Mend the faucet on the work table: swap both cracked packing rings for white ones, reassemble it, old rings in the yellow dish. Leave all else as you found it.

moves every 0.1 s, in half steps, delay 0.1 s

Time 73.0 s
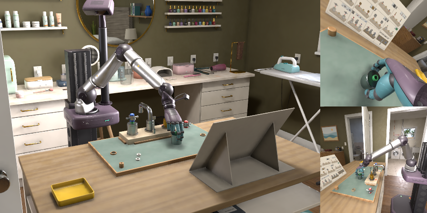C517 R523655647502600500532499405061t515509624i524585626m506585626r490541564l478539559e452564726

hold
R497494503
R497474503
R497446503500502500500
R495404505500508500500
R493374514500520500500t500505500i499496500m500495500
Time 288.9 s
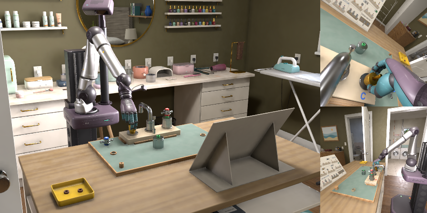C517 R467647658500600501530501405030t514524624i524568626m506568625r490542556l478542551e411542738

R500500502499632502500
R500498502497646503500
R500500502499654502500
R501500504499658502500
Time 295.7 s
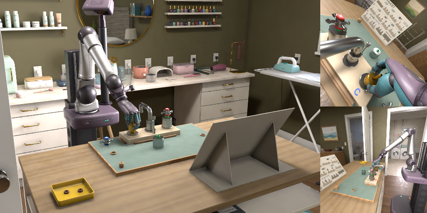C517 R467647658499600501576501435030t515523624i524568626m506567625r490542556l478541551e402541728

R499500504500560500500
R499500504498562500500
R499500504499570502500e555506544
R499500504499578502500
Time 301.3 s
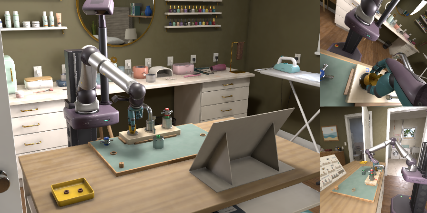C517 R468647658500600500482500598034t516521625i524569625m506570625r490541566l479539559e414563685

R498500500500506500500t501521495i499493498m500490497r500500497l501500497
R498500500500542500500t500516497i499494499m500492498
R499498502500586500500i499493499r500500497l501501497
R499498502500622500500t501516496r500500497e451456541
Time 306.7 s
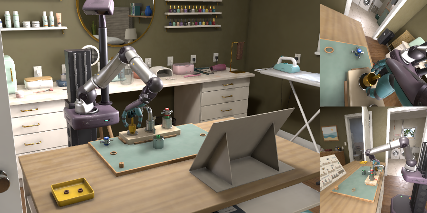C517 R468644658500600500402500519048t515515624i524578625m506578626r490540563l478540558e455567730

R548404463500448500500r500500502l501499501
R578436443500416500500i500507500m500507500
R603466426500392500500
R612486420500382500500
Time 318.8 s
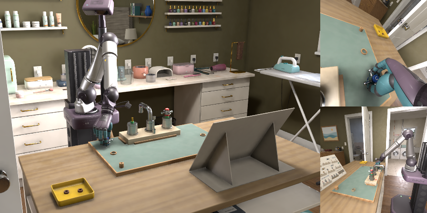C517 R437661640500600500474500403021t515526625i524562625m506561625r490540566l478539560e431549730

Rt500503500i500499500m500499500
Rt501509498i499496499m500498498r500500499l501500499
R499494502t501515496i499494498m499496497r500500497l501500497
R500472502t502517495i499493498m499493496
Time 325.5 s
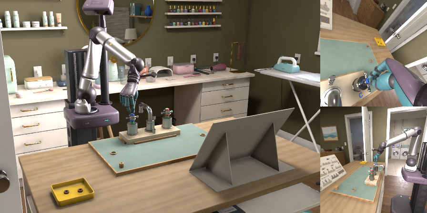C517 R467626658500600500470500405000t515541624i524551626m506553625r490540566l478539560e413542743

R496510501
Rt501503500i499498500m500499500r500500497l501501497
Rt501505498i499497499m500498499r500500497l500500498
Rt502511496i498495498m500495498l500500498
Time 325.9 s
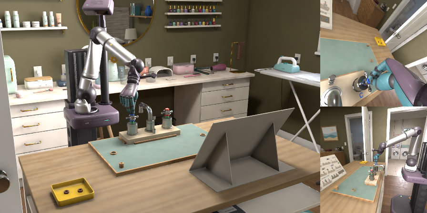C517 R467627658501600500470500405000t514543624i524550626m506552625r490540562l479540557e414542743

Rt502516493i498492496m500493496r500500497l500500498
Rl501501498
Rr500501497l501501498
R499508502t503521490i496489495m499490495l500501498
R499516502t503524489i496488495m498489494l500500498
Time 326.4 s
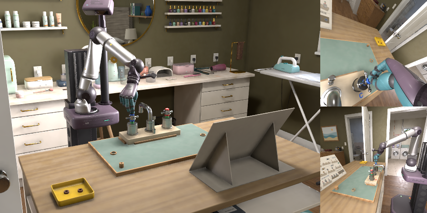C517 R467627658501600499470500405000t515545623i524550625m507551624r490540559l479540554e414542743

R499524502t503524488i496487494r499501498l500501498
R497532503
R499534504i495489495r500501499l500501499
R500532506t503512494i496494498m502495497r500501499l500501499
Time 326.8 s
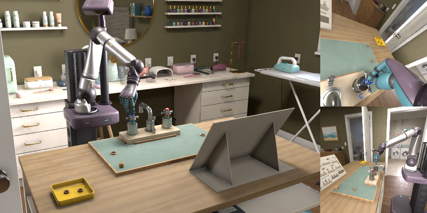C517 R467628658501600499469499405000t515551621i525546624m503548623r490541557l479541552e415542743

Rt501501499i499499500m502501500r500501498l500501498
Rt500493502i502501501m502505503r500501498
Rt498491503i502504502m501509506r500501499l500500499
Rt498491502i502504502r500500502l501499502
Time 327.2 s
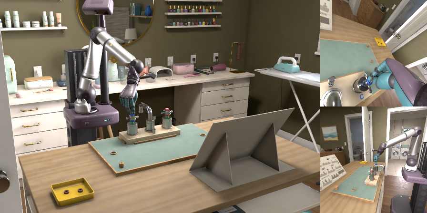C517 R467628657502600498470499405000t516554619i523545624m505542619r490543555l478543550e415542743

Rt497492502i503505502m500510507r500499504l501498504
R499520504t497491502i503505502m500511507r500500503
R500502506t496486503i505510503m499516508r500499503l501499503
R500468506t495480503i505515504m499521508r500498507l500499502
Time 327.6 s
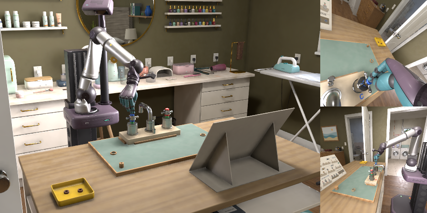C517 R467628658502600498469499405000t515552619i524544624m505541618r490542557l479541552e414542743

R499426504t495478503i505519505m498521508l500499506
R500382500t494478503m498521509l500499505
R496354499m498522510r500500502
R491348504t498493501i500505501m500508502r500500502
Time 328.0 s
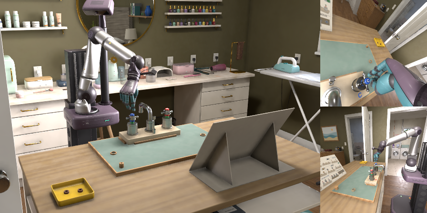C517 R468620658501600500470500405007t513537620i529560628m504557625r490540564l479539558e410542743

R485350512t501498501i499502500m501503500
R477374522t502491502i498509499m502510499
R468412535t502479501i499519499m502521499
R466450536t502469501i498529498m501529499
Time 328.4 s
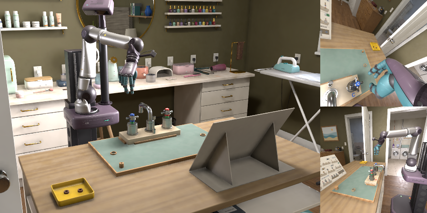C517 R466598659501600500470500405023t511528622i528565628m504566626r490540566l479539559e402540742

Rt502470500i499534496m501533499
Rt502478499i498524496
Rt501488499i498513497
Rt501494500
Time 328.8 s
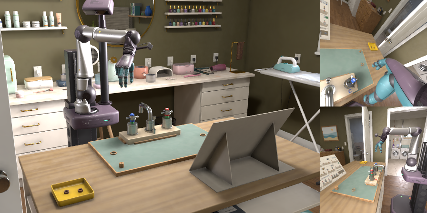C517 R462592664501600500470500405094t514494623i526602625m506603626r490540566l479539559e394540741

Ri499501500
Ri499500500
Rt501500500
hold
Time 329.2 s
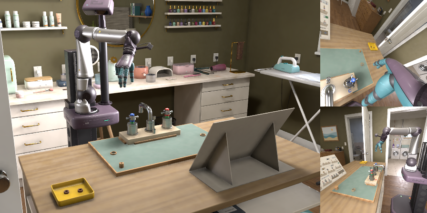C517 R462592664500600500470500405096t515488623i524606624m506606625r490540566l479539559e394540740

R496500501
hold
hold
hold
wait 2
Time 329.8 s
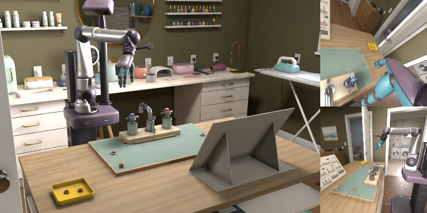C517 R462592664500600500470500405096t515488623i524606624m506606625r490540566l479539559e393540740

hold
hold
hold
hold
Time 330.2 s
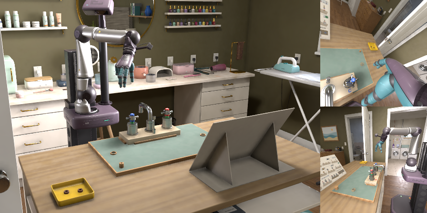C517 R462592664500600500470500405096t515488623i524606624m506606625r490540566l479539559e393540740

hold
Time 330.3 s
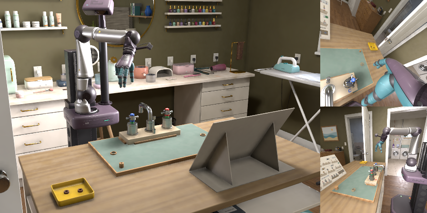C517 R462592664500600500470500405096t515488623i524606624m506606625r490540566l479539559e393540740

hold
hold
hold
hold
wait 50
done
